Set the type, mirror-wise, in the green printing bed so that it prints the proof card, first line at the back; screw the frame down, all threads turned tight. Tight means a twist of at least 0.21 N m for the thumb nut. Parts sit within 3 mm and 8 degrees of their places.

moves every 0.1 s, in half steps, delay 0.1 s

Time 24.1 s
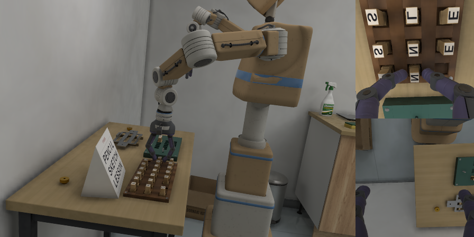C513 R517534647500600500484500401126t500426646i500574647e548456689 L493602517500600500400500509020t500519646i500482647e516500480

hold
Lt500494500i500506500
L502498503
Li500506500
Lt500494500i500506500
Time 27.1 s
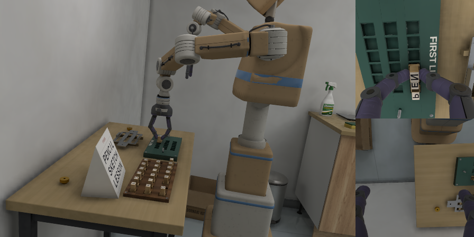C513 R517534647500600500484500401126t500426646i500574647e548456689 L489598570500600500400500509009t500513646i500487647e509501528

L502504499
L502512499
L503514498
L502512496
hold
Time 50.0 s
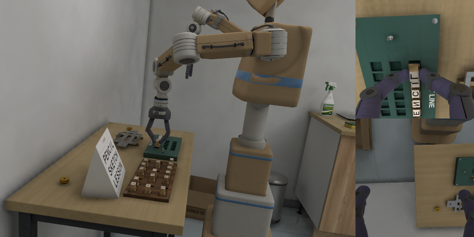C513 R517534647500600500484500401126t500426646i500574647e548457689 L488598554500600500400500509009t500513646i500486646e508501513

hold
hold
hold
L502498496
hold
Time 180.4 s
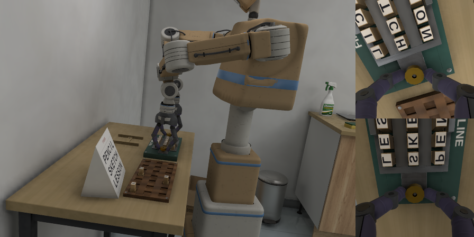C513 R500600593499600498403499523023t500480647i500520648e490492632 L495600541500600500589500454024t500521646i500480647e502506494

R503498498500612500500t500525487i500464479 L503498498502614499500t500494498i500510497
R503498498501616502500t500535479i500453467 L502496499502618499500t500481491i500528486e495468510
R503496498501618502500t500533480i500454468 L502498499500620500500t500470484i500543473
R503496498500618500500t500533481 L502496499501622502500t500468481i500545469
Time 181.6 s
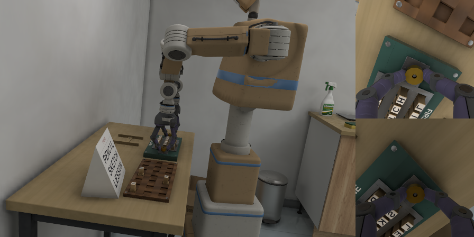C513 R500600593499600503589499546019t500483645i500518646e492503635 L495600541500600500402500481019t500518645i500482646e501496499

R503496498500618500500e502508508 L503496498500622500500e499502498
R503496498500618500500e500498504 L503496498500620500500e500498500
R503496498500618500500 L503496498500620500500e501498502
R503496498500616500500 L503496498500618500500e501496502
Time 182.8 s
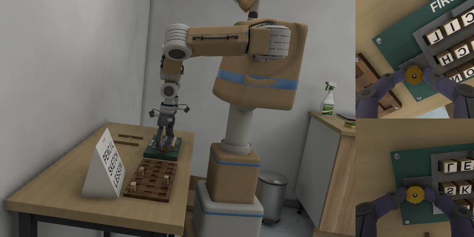C513 R500600593502600498458499409019t500482645i500518646e494507641 L495600541500600500571500571019t500517645i500482646e501494500

R501496497500618500500 L501496497502572499500
R501496497500610500500 L502496499502530499500
R501496497500570500500
L502496499500500500500
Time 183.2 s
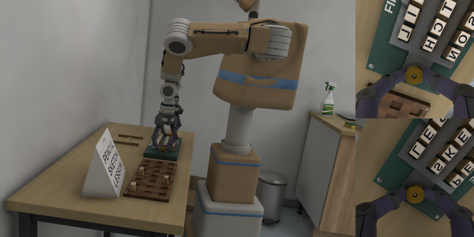C513 R500600593500600497406499465019t500482645i500518646e495510643 L495600541500600500594500535019t500517645i500482646e501492501

R502494499500506500500
hold
hold
hold
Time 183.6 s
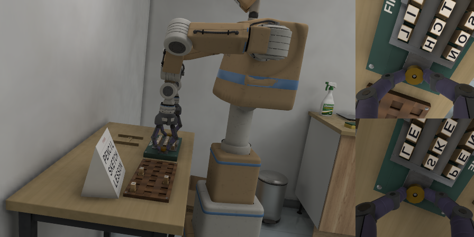C513 R500600593500600497405499470019t500482645i500518646e495511643 L495600541500600500594500535019t500517645i500482646e501492502

hold
R501494497
R501492497
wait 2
R501494497501498502500t500525488i500463479e495490496 L503496498500498500500t500476488i500537479
R501494497501494502500t500509497i500486495e493484492 L503496498500494500500t500491497i500514495
R501492497500482500500t500499500i500501500e492478491 L502494499500482500500t500501500i500499500
R501492497500464500500t500497500i500503500e493478492 L502496499500466500500t500503500i500497500
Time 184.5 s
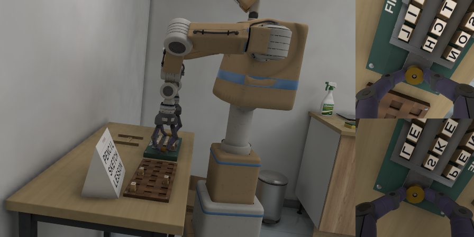C513 R500600593500600497405499468020t500481646i500518647e494508642 L495600541500600500593500538020t500518645i500481646e501492501

R502494499500430500500t500496500i500505500e493480492 L502496499500432500500t500505500i500496500
R502496499500400500500t500495500i500507500 L502496496500400500500i500497500
R502498499500380500500t500494500 L502498496500382500500t500502500
R502496496500378500500t500497500i500503500 L503498498500382500500i500498500
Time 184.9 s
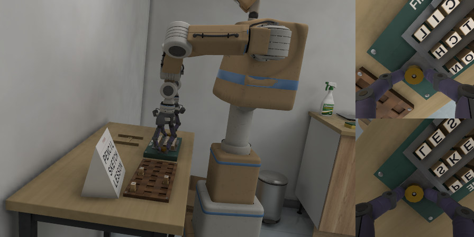C513 R499599593501600497436499423031t500476646i500524647e493504641 L495600541500600500560500580029t500523645i500477646e500497498

R503496498500376500500 L503498498498380501500t500501500i500498500
R502496499500376500500t500501500 L503496498498378501500t500502500
R502498499500378500500 L502496499498380501500t500502501
R502496499500376500500 L502498499500378500500t500502501i500499500
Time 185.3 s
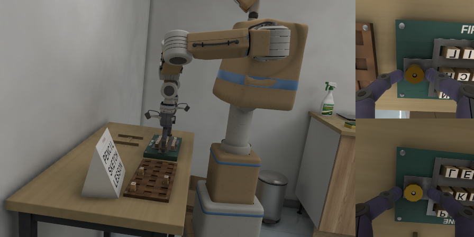C513 R499599593503600499518499402035t500474646i500525647e492501638 L495599541500600500479500598032t500524645i500475646e501503495

R503496498501376502500 L502498499500380500500
R503496498501378502500e493476474 L503498498500380500500e503518498
R502498499500378500500 L503498498498378501500e501502502
R502498499500376500500 L502498499498378501500e500498504
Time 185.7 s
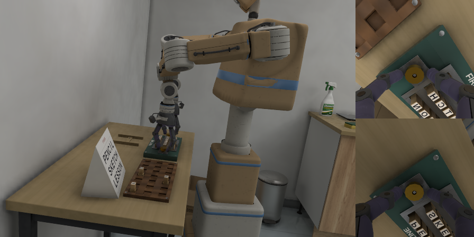C513 R499599593502600502587499451035t500474646i500525647e491497633 L495600541500600500412500547034t500526646i500475646e502506494

R503498498500378500500 L503496501500380500500e499498503
R503496498500376500500 L502496499500378500500
R503496501500376500500 L503498498500380500500e500500500
R502496499500376500500e500498500 L503498498500380500500e500498500
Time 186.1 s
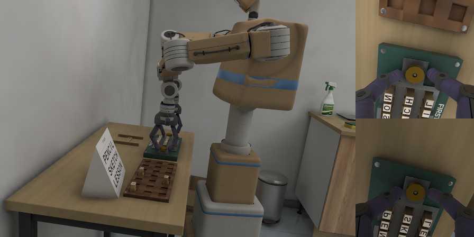C513 R499599592500600503594499535035t500474646i500525647e490493629 L495600541500600500407500464034t500526646i500475646e502507494

R503498501500378500500 L502496499500380500500e500500500
R503498501500376500500e501504506 L502498499500376500500e500502500
R502496499498378501500e502506511 L503498501500380500500e500500500
R504498500500376500500 L503496501500380500500e499498503
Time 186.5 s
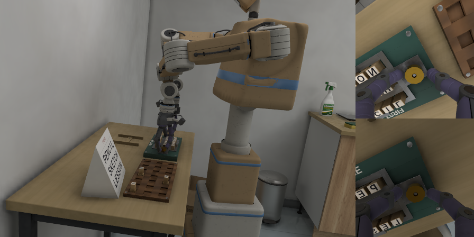C513 R499599593498600502533499595035t500474646i500525647e490494630 L495600541500600500466500406034t500526646i500475646e502507494

R504498500500380500500e500506512 L503496498500382500500e499496498
R502496499500378500500 L503496498500378500500e500500500
R502498499500376500500e501506518 L502498499500378500500e500500500
R502496499498378501500 L502498499500380500500
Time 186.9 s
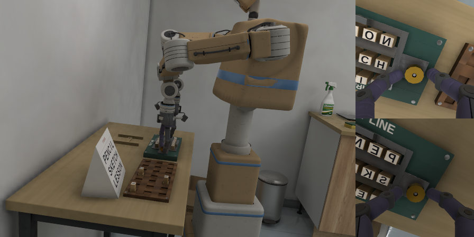C513 R499599593497600500450499586035t500474646i500525647e490494632 L495599541500600500548500412034t500526646i500475646e502506494

R503498501500374500500 L502498499500378500500e502512496
R500496500500384500500 L503498498500386500500e500502500
R502498499500426500500 L502498499500426500500
R502498499500470500500
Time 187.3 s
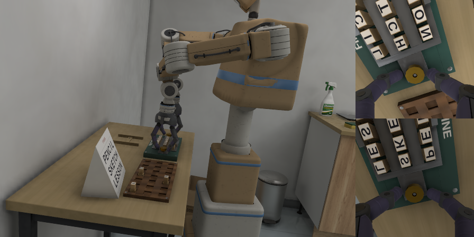C513 R499599593499600498402499521035t500474646i500525647e490491632 L495600541500600500597500474034t500526646i500475646e502508493

hold
hold
R503496498 L503496498
hold
R503498498t500505500i500495500 Lt500494500i500505500
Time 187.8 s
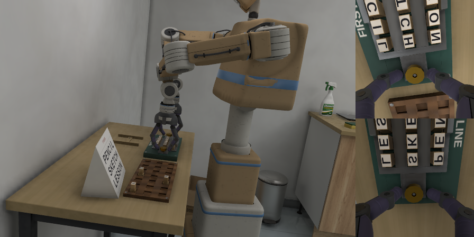C513 R499599593499600498401499516035t500474646i500525647e490491632 L495599541500600500598500479034t500526646i500475646e502508493

R504500500500504500500 L502498499500502500500
R504500500500508500500t500505500i500495500 L503500501500508500500
R503498501500512500500t500505500i500495500 L504498500500512500500t500494500i500505500
R502498499500538500500t500505500i500495500 L503498498500536500500t500499500i500505500
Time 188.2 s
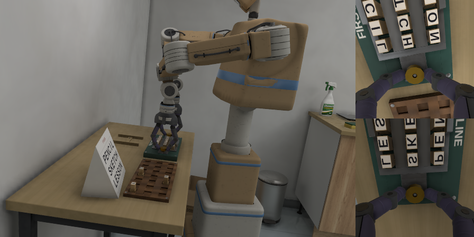C513 R500599593499600498402499521025t500480646i500521647e490492632 L495600541500600500597500475024t500520646i500479647e502508493

R502498499500580500500t500501500i500499500 L502498499501576502500t500499500i500501500
R502498499501610502500t500513495i500481492 L502498499501606502500t500487494i500519492e495472510
R502498499501622502500t500525487i500464480 L502498499500616500500t500473487i500535481
R502498499500624500500t500534480i500453468 L502496499500616500500t500465480i500546469
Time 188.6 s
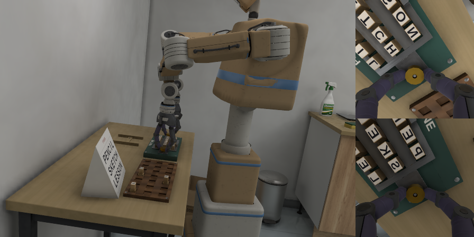C513 R500600593497600499436499577020t500482646i500519646e490496633 L495600541500600500563500422020t500519646i500481646e501503495

R503496498500626500500t500532481i500455469 L502496499500618500500
R503496498501624502500t500532482i500454470 L502496499500616500500i500545471
R503496498501624502500 L502494499500616500500e498466520
R504496500500624500500 L503494501502616499500e498476513
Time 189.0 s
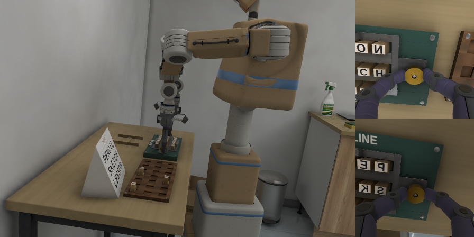C513 R499600593497600502519499598019t500483645i500519646e491500634 L495600541500600500485500401019t500517645i500482646e501498498

R503496498500624500500 L503494501500618500500e500492504
R503496498500624500500 L503494501500618500500
R505496497500622500500 L503496501500614500500
R505496497500626500500e503510505 L504494500502616499500e498490504
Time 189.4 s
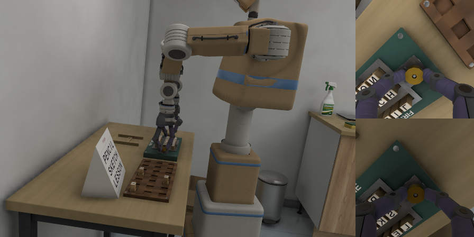C513 R499600593500600503588499548019t500483645i500518646e492504636 L495600541500600499417500445019t500518645i500482646e501495500

R505496497500624500500e499496498 L504494500502616499500e499500498
R504496495500622500500 L504496500503616501500e499502498
R504496495500624500500 L504494500501618502500e500510496
R504496495500626500500e501498506 L504494500500618500500e499512494
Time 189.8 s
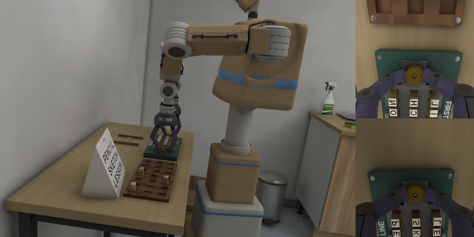C513 R499600593502600503593499463019t500483645i500518646e492505637 L495600541500600500403500523019t500518645i500482646e501495499

R504496495500626500500 L504496500500618500500e501508497
R503496493500624500500 L503496498500618500500e501500497
R501496495498624501500e504508514 L503494498500616500500e501500497
R501494495498624501500e500496507 L503494498500616500500e502502496
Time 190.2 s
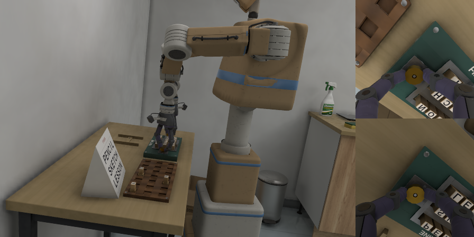C513 R500600593503600500531499405019t500483645i500518646e493506639 L495600541500600499452501588019t500517645i500482646e501497499

R501496495500624500500 L503496498502616499500e500496500
R501496495500626500500 L503496498502618499500e500496500
R501496495501624502500e502504508 L503494498500616500500e499500498
R500496496501622502500e499498503 L503494498501616502500e501500497
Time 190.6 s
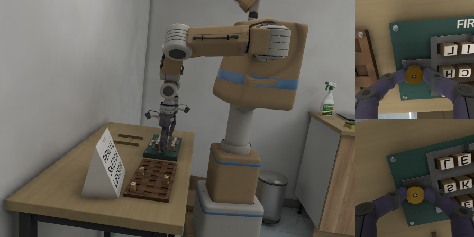C513 R500600593502600498446499416019t500483645i500518646e494507641 L495600541500600499532500595019t500517645i500482646e501496499

R500494496500622500500 L503496498502616499500e500496500
R501494497498596501500 L502496496500614500500
R501496497498552501500 L503494498500618500500
R501496497500516500500 L502494496500592500500
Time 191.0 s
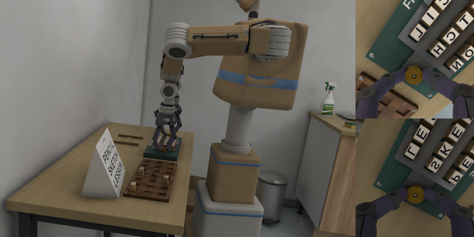C513 R500600593500600497406499466019t500483645i500518646e494509642 L495600541500600500591500542019t500517645i500482646e501494501

L501494497502550499500
hold
hold
hold
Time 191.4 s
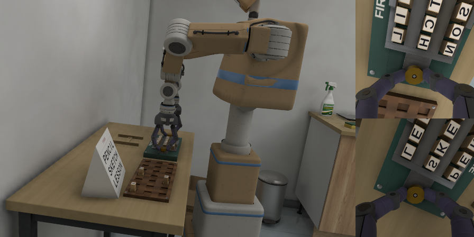C513 R500600593501600497406500467019t500483645i500518646e494509642 L495600541500600500598500521019t500517645i500482646e501492501

R501496497501496502500t500517493i500474489 L502494499500498500500t500482493i500526489
R501496497501492502500t500500499i500499500 L502494499500494500500t500499500i500501500
R501494497500482500500t500498500i500502500 L503496498500482500500t500502500i500498500
R501496497500466500500t500497500i500504500 L502496496500464500500t500504500i500496500
R502496499500432500500t500496500i500506500 L502496496500430500500t500506499i500495499
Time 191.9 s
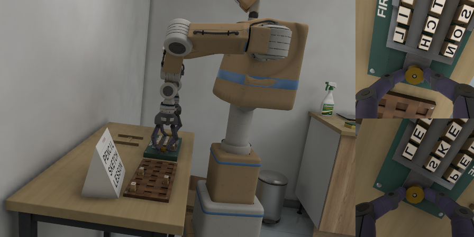C513 R500600593501600497409499459024t500479646i500520646e494508642 L495600541500600500596500529024t500520646i500479646e501493501

R502496499500398500500t500495500e492480491 L502498499500398500500t500506500i500495500
R502496499500380500500t500495500 L502498499498380501500t500504500
R501498497500376500500t500497500 L502498499498374501500
R501496497500376500500t500499500e492478484 L503496498500374500500
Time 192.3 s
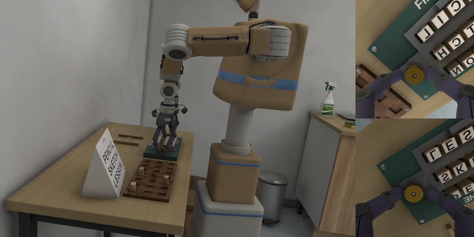C513 R499600593502600498457499410034t500474646i500525646e493505640 L495600541500600500554500584034t500526646i500475646e501499497

R502498499500376500500 L503498498500374500500
R502496499500378500500 L502498499498378501500
R503496498500378500500e494480478 L502498499498378501500
R502496499500376500500 L503498498500376500500
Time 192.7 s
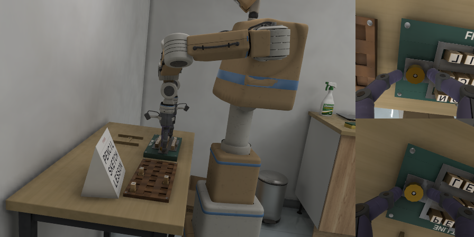C513 R499600593503600500541499409035t500473646i500525647e491500636 L495600541500600500469500595035t500526646i500474646e501505495

R502498499500376500500 L503498498500374500500e503514493
R502498499500378500500 L502498499500374500500e499498503
R503496498500378500500 L503496501498374501500
R504496500500378500500e496474477 L502496499498376501500e501500502
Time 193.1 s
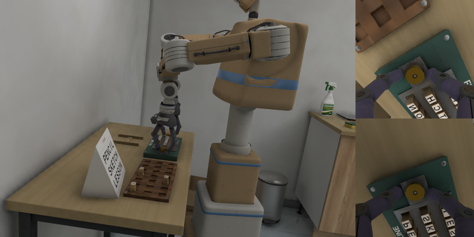C513 R499600592502600502596499472035t500473646i500525647e490496632 L495600541500600500407500537035t500526646i500474646e502507494

R504496500500376500500 L503498498500374500500e500500500
R502498499500376500500e499494494 L502498499500376500500e500498500
R502498499500376500500 L503498498500374500500e499496498
R503498501500378500500e501508509 L502496499500376500500
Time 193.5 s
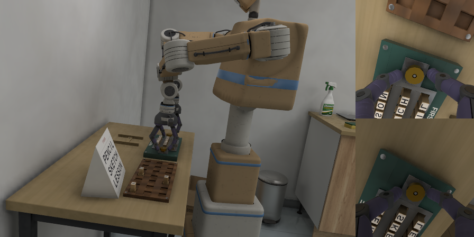C513 R499600592500600503583499556035t500473646i500525647e490494629 L495600540500600500413500451035t500526646i500474646e502507494

R503496501498378501500 L503496501500376500500e500502500
R503498501498378501500e501508513 L503498501500376500500e501502502
R502496499500378500500 L502498499500378500500e500498500
R502498499500378500500e502506511 L503498498500376500500e500498500
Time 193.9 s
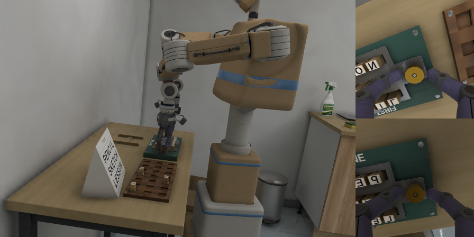C513 R499600593498600501510499599035t500473646i500525647e490494631 L495600541500600500482500402035t500526646i500474646e502507494

R502498499500380500500 L503498498500376500500e500500500
R503498501500378500500e502506515 L502496499500376500500e500502500
R502496499498378501500e502506515 L502496499500376500500e500500500
R502496499498376501500 L502498499500374500500e500504500
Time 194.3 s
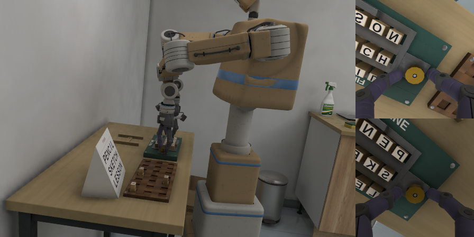C513 R499600593498600499432499573035t500473646i500525647e490495633 L495600541500600500563500423035t500526646i500474646e502507494

R503498501500384500500 L503498501500382500500
R502498499500426500500 L503498498500426500500
R502496499500468500500 L502496496500468500500
R503496498
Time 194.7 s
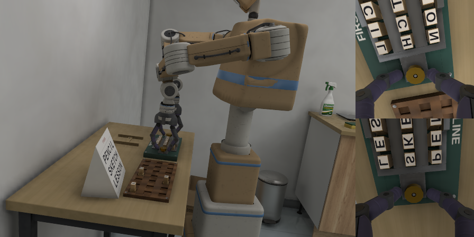C513 R499600593499600497401499516035t500473646i500525647e490493633 L495600541500600500598500479035t500526646i500474646e502509493

hold
hold
hold
R502500499
hold
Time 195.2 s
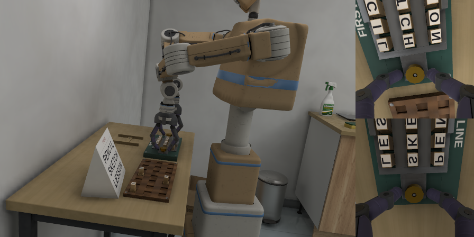C513 R499600593499600497401499516035t500473646i500525647e490493633 L495600541500600500598500479035t500526646i500474646e502509493

hold
hold
R504498500500502500500t500504500i500495500 L504500500500502500500t500496500i500504500
R504498500500506500500 L504500500500506500500
R504498500500510500500t500504500 L503500501500510500500t500496500i500504500
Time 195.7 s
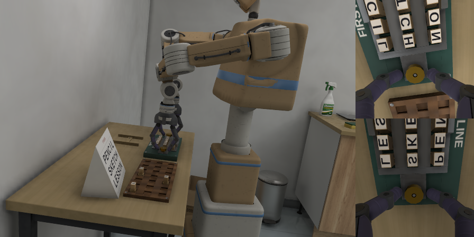C513 R500600593499600497401499517032t500475646i500523647e490493633 L495600541500600500598500478032t500524646i500476646e502509493

R503498501500520500500t500504500i500495500 L503498501500522500500t500496500i500504500
R503498501500558500500t500504500i500495500 L502498499501558502500t500496500i500504500
R502498499501598502500t500504500i500495500 L502498499501598502500t500496500i500504500e494474506
R503498498503620501500t500499500i500498499 L502498499500620500500t500501500i500504500
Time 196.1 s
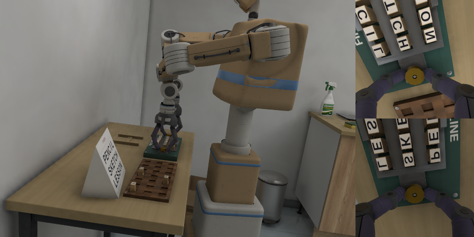C513 R500600593498600498411500545024t500479646i500520647e490495634 L495600541500600500587500451024t500520646i500480646e502507494

R503498498500622500500t500512495i500480491 L502496499500622500500t500494498i500509497
R502498499500622500500t500525488i500463479 L502496499500624500500t500480491i500527487
R503498498500624500500t500533482i500453468 L503496498500626500500t500468483i500541474e497466514
R503496498501626502500i500455470 L503496498502626499500t500466481i500544471
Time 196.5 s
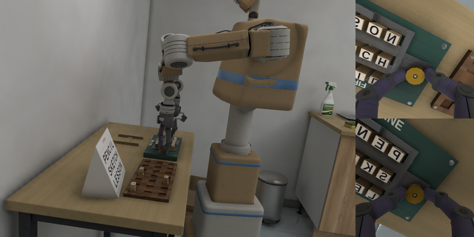C513 R499600593498600500476499597020t500481645i500518646e491500635 L495600541500600500518500402020t500520646i500482646e501501497

R503496498501624502500i500455470 L502496499502624499500i500544471
R503496498500626500500 L502496499500626500500e499482514
R503496498500622500500 L503494501501624502500e500494507
R503496498500622500500 L503496501500624500500e501500502
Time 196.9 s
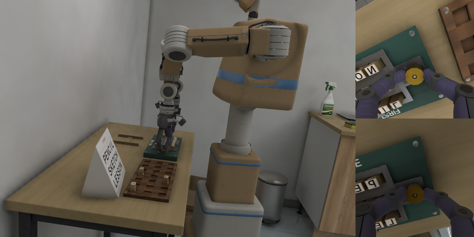C513 R500600593498600502560499580019t500482645i500518646e492504636 L495600541500600500435500424019t500518645i500482645e501497499

R503496498500622500500e501506502 L503496501500624500500e502498503
R502496496500622500500e498494497 L503494501500622500500e500498500
R502496496500624500500 L503496501500624500500e501504495
R502496496500624500500 L503496501502626499500e501502497
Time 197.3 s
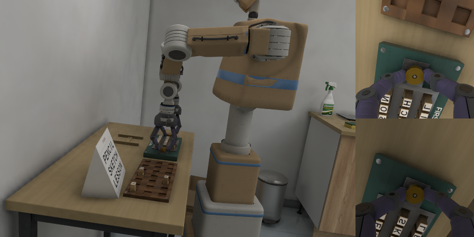C513 R500600593501600503600499506019t500482645i500518646e492505636 L495600541500600499400500502019t500518645i500482646e501497499

R502496496500624500500e500498504 L503494501502624499500e500496500
R502496496500622500500 L503496501501622502500e501498497
R502496496500624500500 L504496500501624502500e501500497
R502496496500624500500e502504511 L504494500500624500500e503496501
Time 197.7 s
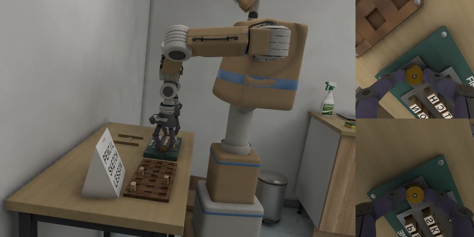C513 R500601593503600501568499427019t500482645i500517646e493506638 L495601541500600500438500578019t500518645i500482646e501497499

R501496497500624500500e501498509 L503496501500624500500e500496500
R501496497500624500500 L503496498502626499500e500500496
R501496497500622500500 L503494498502624499500e499502498
R501496497501626502500e502502508 L503496498500626500500e499500498
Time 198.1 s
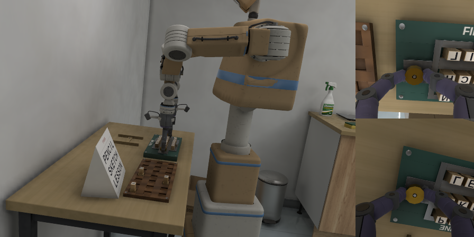C513 R500601593503600499488499401019t500482645i500518646e494508641 L495601541500600500520500598019t500518645i500482646e501497499

R502496499501626502500 L503496498501628502500e500500496
R502496499501624502500 L502494499502626499500
R502496499500614500500e505512509 L502496499502616499500
R502496499500576500500 L502494499500576500500
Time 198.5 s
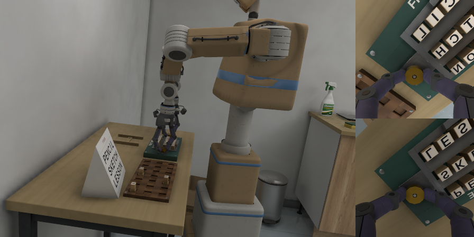C513 R500601593501600498416499446019t500482645i500518646e495510642 L495601541500600500589500546019t500518645i500482646e501495500

R502496499500530500500 L502494499500530500500
hold
hold
hold
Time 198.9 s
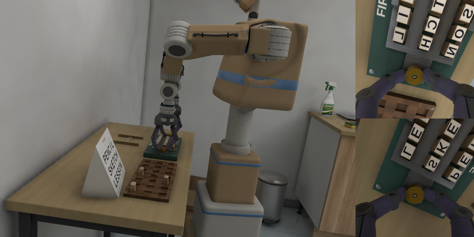C513 R500601593500600497406499466019t500482645i500518646e495510642 L495601541500600500597500524019t500518645i500482646e501494501

hold
hold
L502492499
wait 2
R502496499500498500500t500524488i500464480 L502494499500498500500t500475488i500536480
R502496499500494500500t500509497i500486495 L502492499500494500500t500491497i500514495
R502494499500482500500t500499500i500501500 L502492499500482500500t500501500i500499500
